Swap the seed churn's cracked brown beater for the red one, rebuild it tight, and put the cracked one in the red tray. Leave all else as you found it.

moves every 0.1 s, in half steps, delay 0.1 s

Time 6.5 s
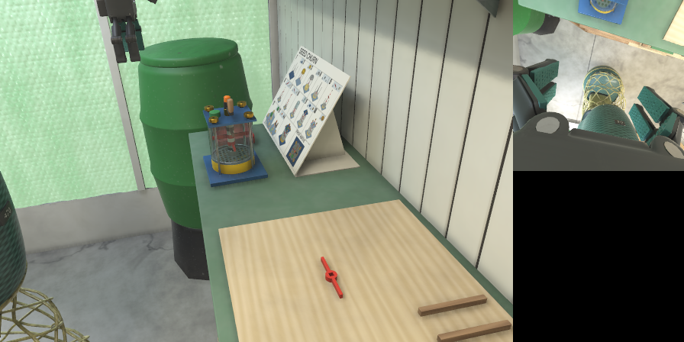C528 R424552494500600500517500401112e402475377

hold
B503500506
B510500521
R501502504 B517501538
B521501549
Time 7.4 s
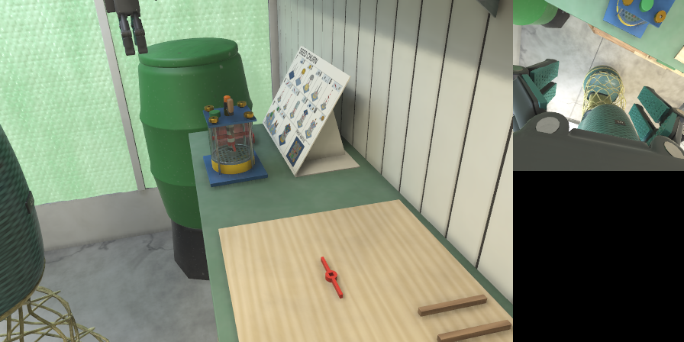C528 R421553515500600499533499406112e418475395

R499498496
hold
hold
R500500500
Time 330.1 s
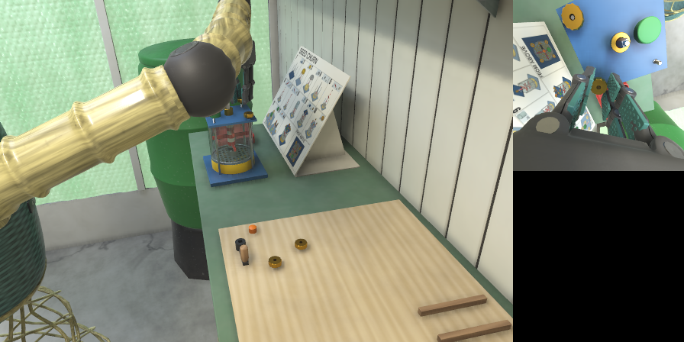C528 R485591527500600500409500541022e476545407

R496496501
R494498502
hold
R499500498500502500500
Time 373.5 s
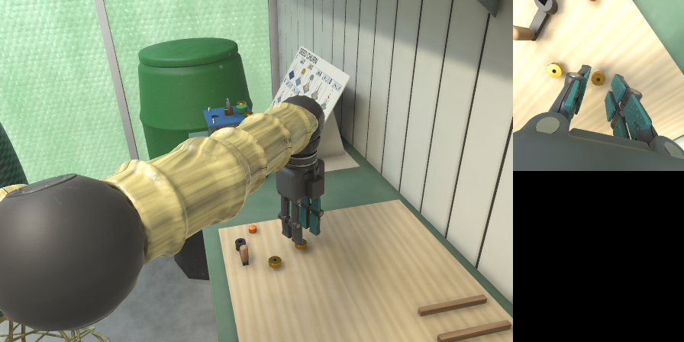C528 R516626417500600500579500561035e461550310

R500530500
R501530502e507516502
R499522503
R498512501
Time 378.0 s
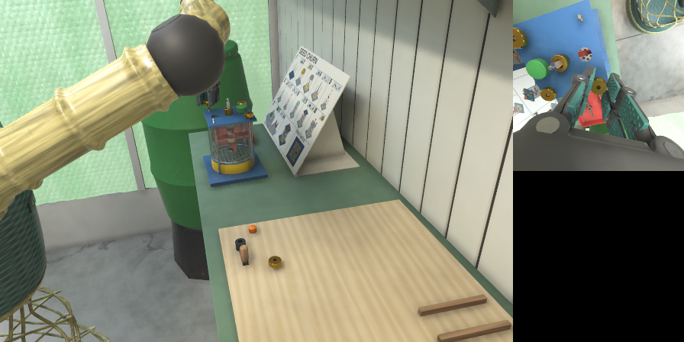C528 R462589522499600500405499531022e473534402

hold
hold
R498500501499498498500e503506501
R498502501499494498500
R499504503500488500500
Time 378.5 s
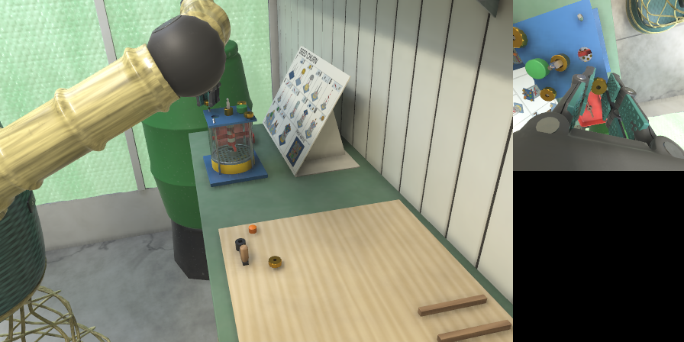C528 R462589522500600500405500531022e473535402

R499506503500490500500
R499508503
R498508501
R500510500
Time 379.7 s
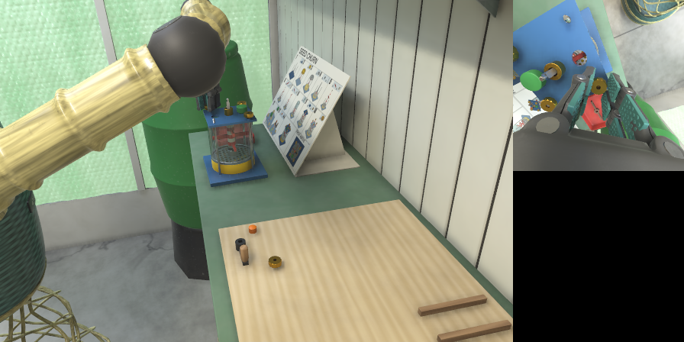C528 R462593522500600500422500562022e472532402

R498502501500608500500e479460501
R498502501500606500500e480462502
R498502501500608500500
R498502501500610500500e472456505
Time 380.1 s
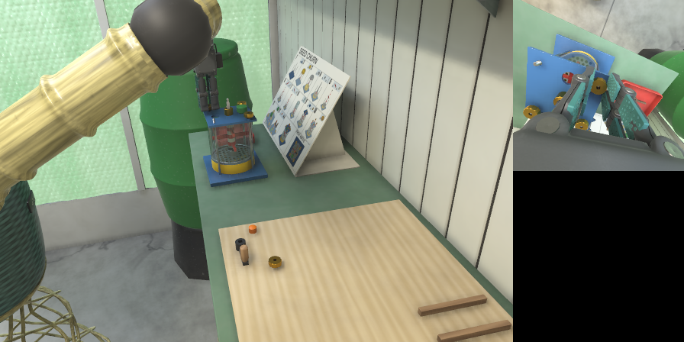C528 R462593522500600500480500598022e468525402

R498500501498612501500
R498500501500612500500e469454508
R498500501500612500500
R498500501498612501500e462452513
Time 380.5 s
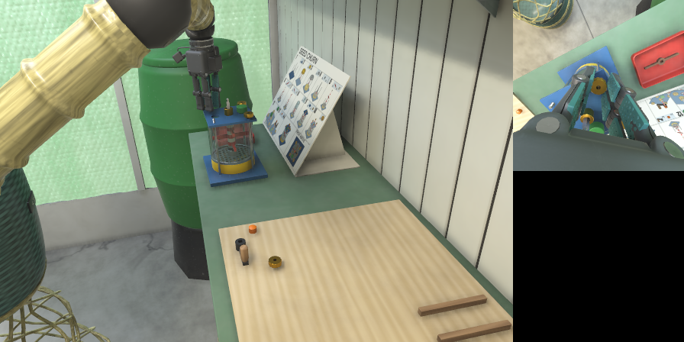C528 R462593522500600500559500581022e462515403

R498500501498612501500
R498500501500612500500e454450515
R498500501500612500500
R498500501498612501500e448450521
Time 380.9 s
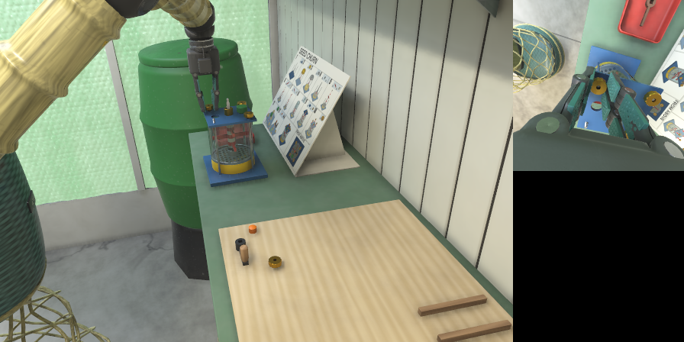C528 R462593522500600500600500500022e450502406

R496500501498612501500
R496500501500612500500e441454526
R496500501500612500500
R498500501501612502500
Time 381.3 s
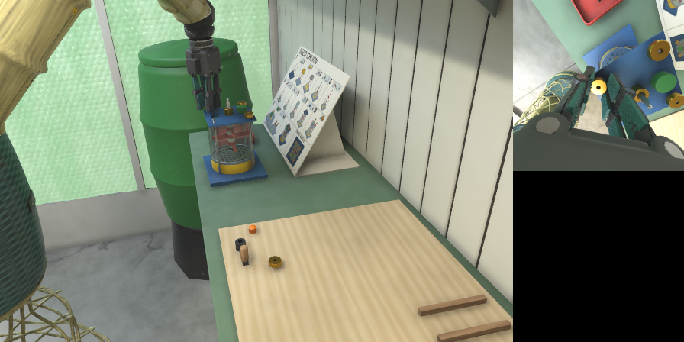C528 R462593522500600500574500433022e441494410

R496500501499612503500e430458538
R496500501498612501500
R496500501500610500500e426468543
R496500501500612500500
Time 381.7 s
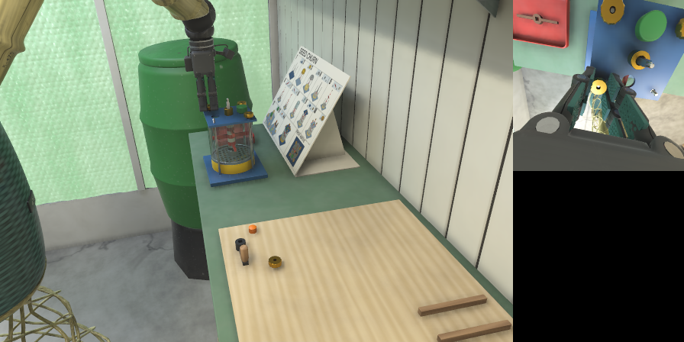C528 R462593521500600500499500400022e426484418

R496500501500612500500
R496500501498610501510e422482551
R497500503498578501500
R499500503500534500500
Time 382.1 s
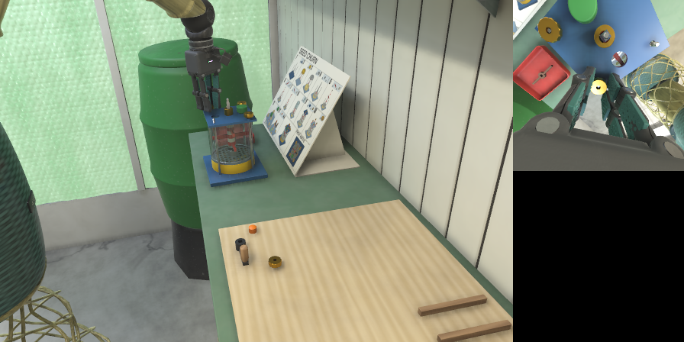C528 R462593521500600500426500433024e409479428

R502498499
R499498498500498500500
R498500501500466500500
R498500501499420498500
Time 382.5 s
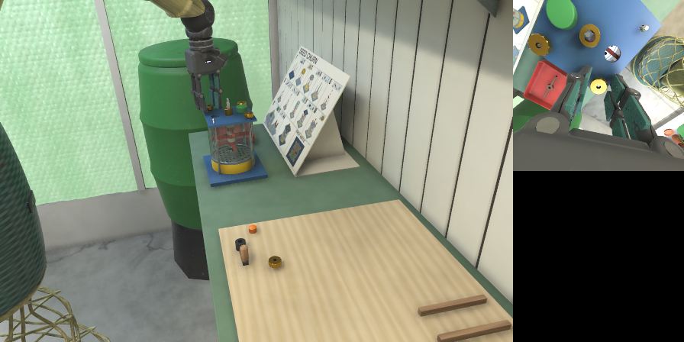C528 R462593522500600500418500443032e408479429

R502500499499394498500e577518451
R501500497500388500500
R502500499500388500500
R500500500500388500500e580536457
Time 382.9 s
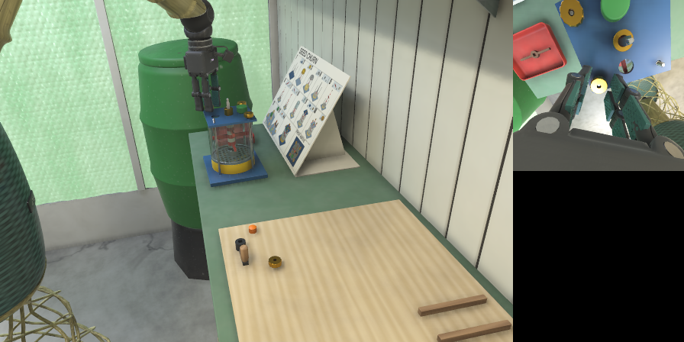C528 R462593521500600500471500404032e420482421

R498500501500388500500
R502500499500390500500
R500500500500390500500e572546468
R498500501500388500500
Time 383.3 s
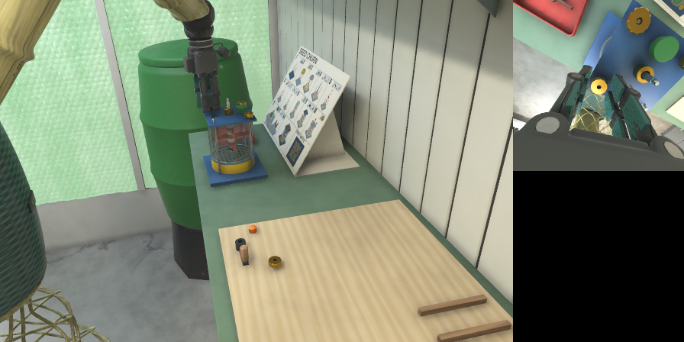C528 R462593521500600500552500414032e436490413

R500502500500388500500e563552473
R500502500500388500500
R500500500500388500500e555554482
R500500500500388500500
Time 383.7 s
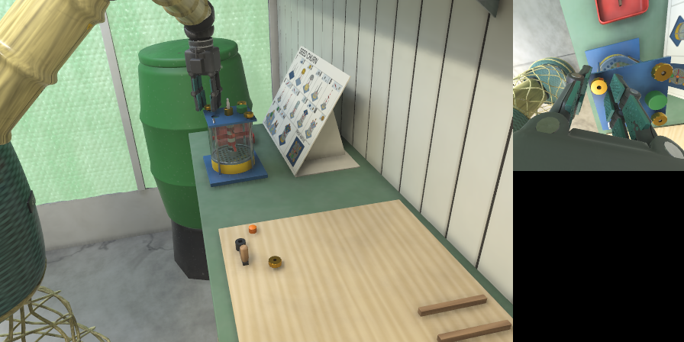C528 R462593522500600500598500481032e449501407

R500502500500390500500e546552487
R500500500500390500500
R498500501500388500500e539552491
R498500501500388500500
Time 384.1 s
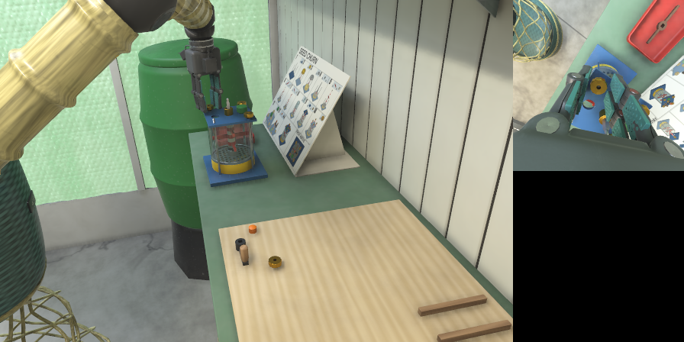C528 R462593522500600500573500568032e461515403

R500502500500388500500e534550495
R500500500500388500500e534550495
R500502500500390500500
R500502500500392500500e525544498
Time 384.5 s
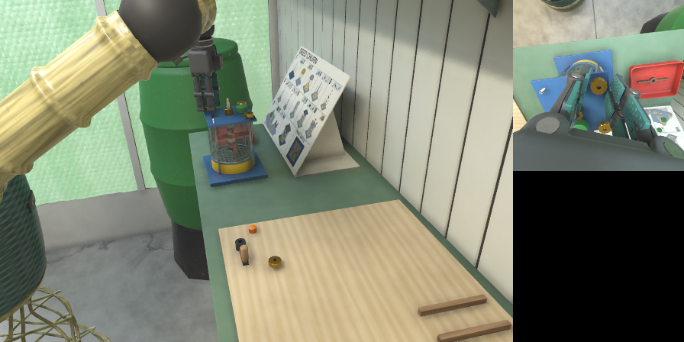C528 R462593522500600500509500600032e467523402

R498500501499392498500e523546499
R500500500499394498500
R500500500500394500500e519540500
R498500501500394500500
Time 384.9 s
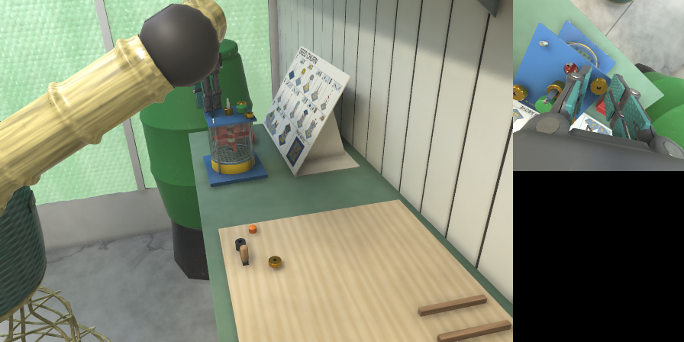C528 R462593522501600500434501575032e472531402

R500502500500414500500e515534501
R498500501500454500500
hold
hold
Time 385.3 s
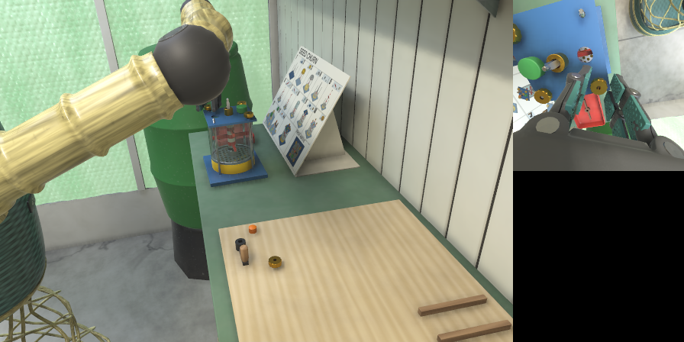C528 R462593522500600500403500526032e475538402

R500500500500502500485
hold
hold
hold
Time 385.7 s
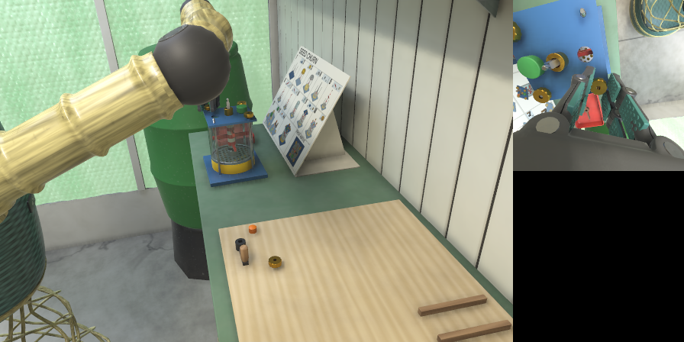C528 R462593522501600500403500525023e475538402

hold
R500500500500500500491
hold
hold
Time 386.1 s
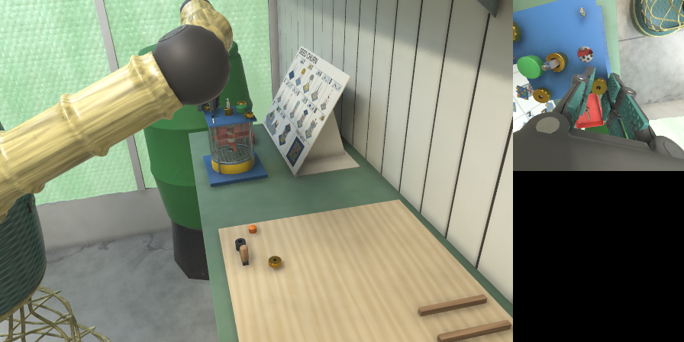C528 R462593522500600500403500525022e475538402

hold
R500500500500544500500
R500500500500588500500e487468498
R500500500500606500500
R500498500500608500500e481462500
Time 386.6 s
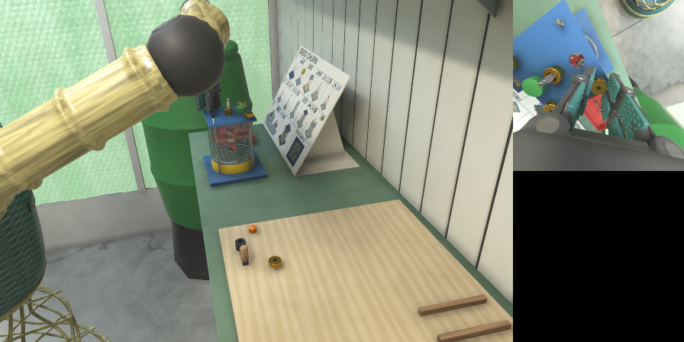C528 R462593522500600500422500562022e473535402

R500498500500606500500
R500498500500606500500e479460501
R500498500500608500500
R500498500500610500500e473456502
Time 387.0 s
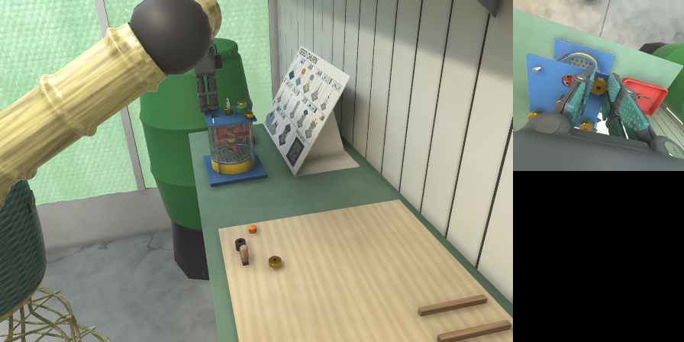C528 R462593522500600500500500600022e467523402

R500498500500612500500
R500498500500612500500e468452504
R500498500500612500500
R498498501500612500500e463450508
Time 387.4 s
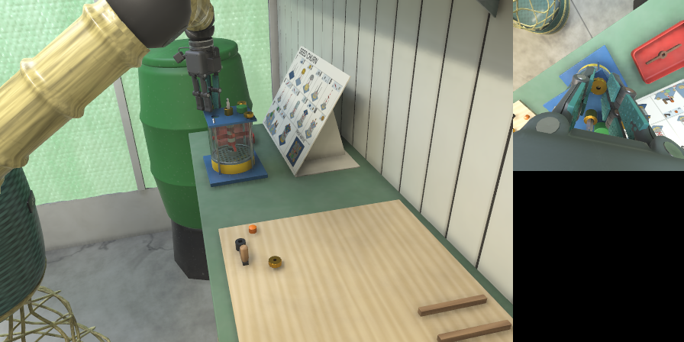C528 R462593522500600500574500567022e461513403

R498498501500612500500
R498498501500612500500e456450513
R498498501500612500500
R498498501498612501500e449450519
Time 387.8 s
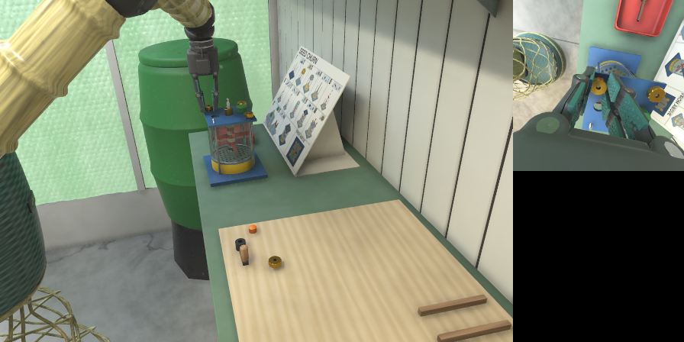C528 R462593522500600500600500500022e454505405

R498498501498612501500
R498498501500612500500e441450526
R498498501500612500500
R498498501500612500500e432456531
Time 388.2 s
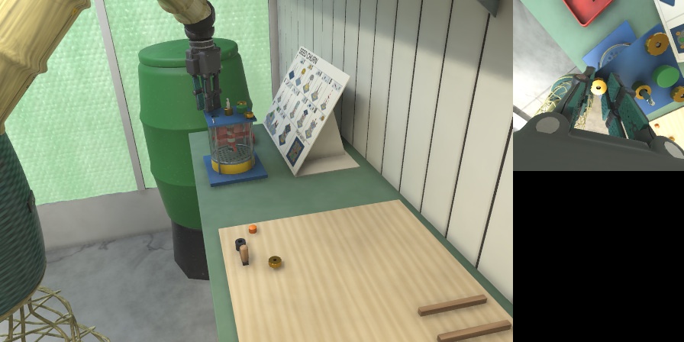C528 R462593522500600500567500426022e442495410

R498498501500612500500
R496498501500612500500e428460538
R496498501500612500500
R496498501500612500500
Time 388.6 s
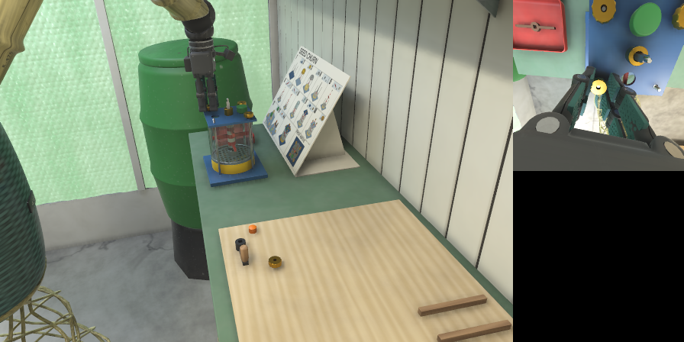C528 R462593521500600501489501401022e428486417

R496498501498612501500e421476549
R496498501498610501510
R496498501500578500500
R499498503500534500500
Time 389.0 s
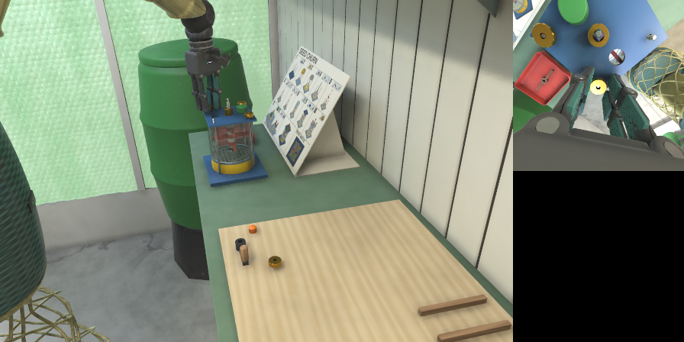C528 R462593521500600500421500439032e411480427

hold
R504502499500498500500
R499500498500466500500
R497498499499422498500e559512462
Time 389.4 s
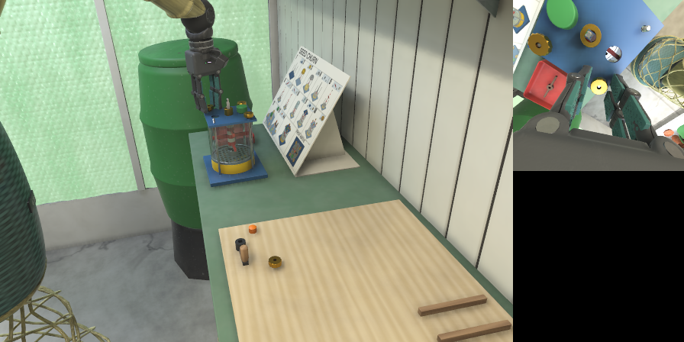C528 R462593522500600501418501442032e408479429

R502500499500394500500
R504502499500388500500
R500500500500388500500e578532455
R496498501500388500500
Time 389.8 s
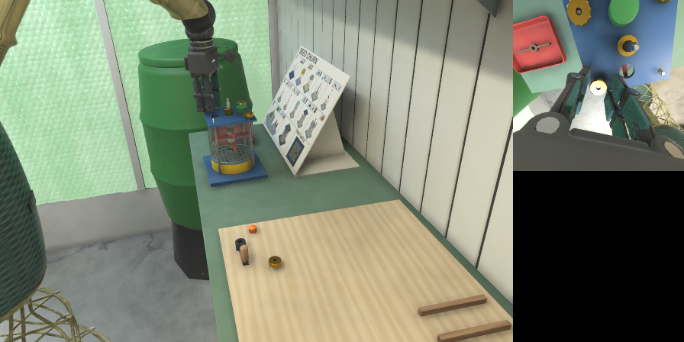C528 R462593522500600500481500402032e422483420

R500500500500388500500e577542460
R502502499500390500500
R500500500500390500500e570546469
R498500501500388500500
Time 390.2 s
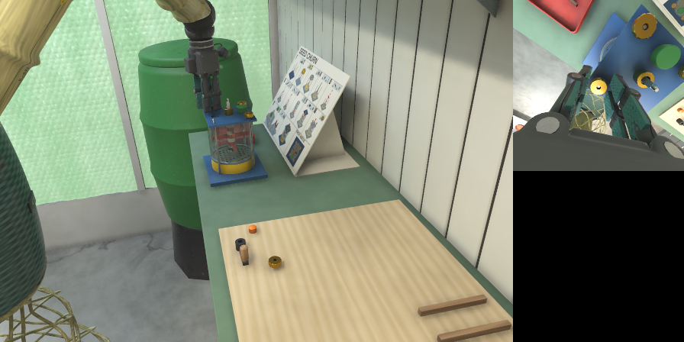C528 R462593522500600500560500420032e438491412

R500500500500388500500e561552475
R500502500500388500500
R500502500500388500500e553552481
R497500499500388500500
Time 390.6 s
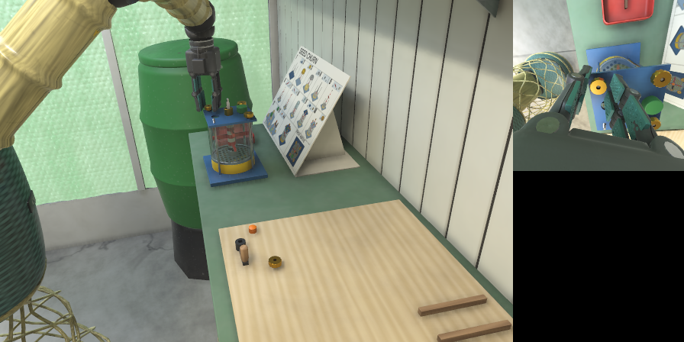C528 R462593522499600500600501492032e451502406

R500500500500388500500e546552485
R500500500500388500500
R500502500500390500500e539552491
R498500501500390500500
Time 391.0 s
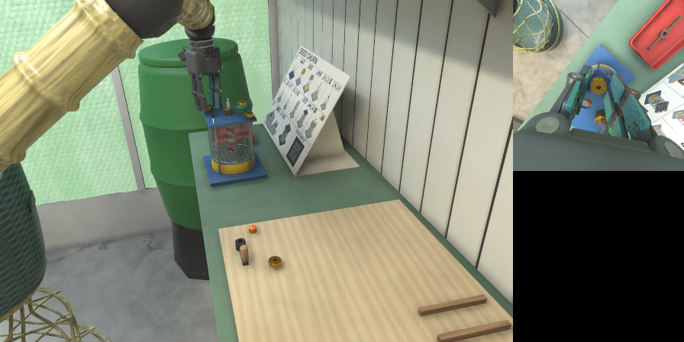C528 R462593522500600499573501568032e460513403

R500500500500388500500e534550493
R500500500502388499500
R500502500500390500500e528548495
R498500501500392500500
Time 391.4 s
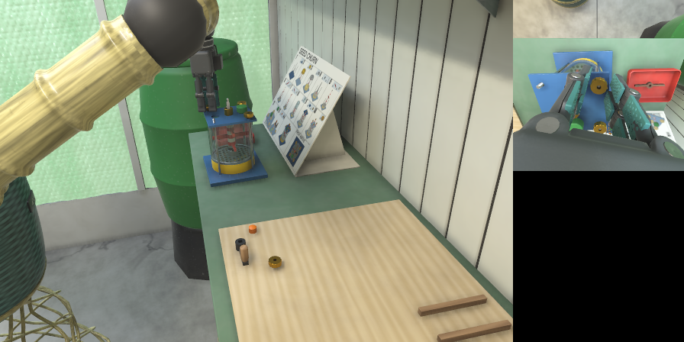C528 R462593521500600500489500599032e469526402

R499500503500392500500e523544499
R500500500500392500500
R499502498500394500500e519542500
R498502501500394500500
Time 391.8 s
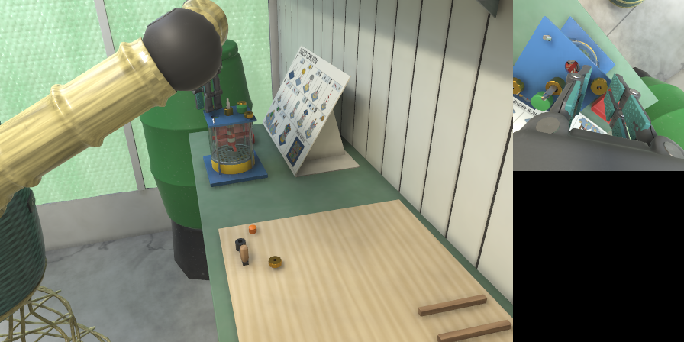C528 R462593521500600500427500568032e472532401

R498502501499414498500e513532502
R500500500500454500500
R500500500
hold
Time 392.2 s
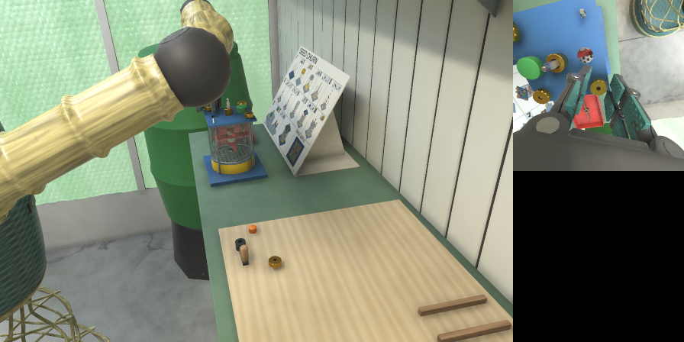C528 R462593521500600500403500525032e475539402

R498498501500502500485
hold
R500500500
hold
